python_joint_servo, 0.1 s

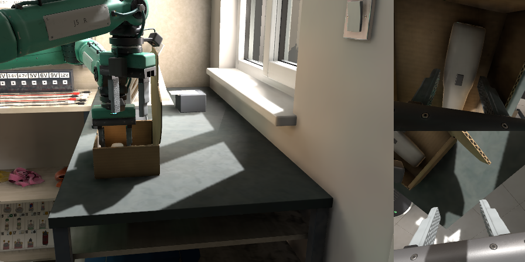R joints 110 48 -95 87 103 -100 -16, 633 -314 196, 0 1 -100, 83 -56 -1, 60. L joints 97 0 -98 75 98 -84 -15, 593 -124 39, 1 0 -100, -100 -1 -1, 58. Torso joints 481. Base. Camera 635 -1148 394, 17 94 -29, 99 -17 1
right.servo_j([1.923, 0.834, -1.662, 1.524, 1.803, -1.745, -0.274])
right.gripper.move(0.060)
left.servo_j([1.685, -0.007, -1.704, 1.306, 1.704, -1.466, -0.264])
left.gripper.move(0.058)
torso.move(0.481)
base.move(0.000, 0.000, 0.000)

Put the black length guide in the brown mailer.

left.servo_j([1.761, -0.007, -1.660, 1.289, 1.766, -1.531, -0.278])
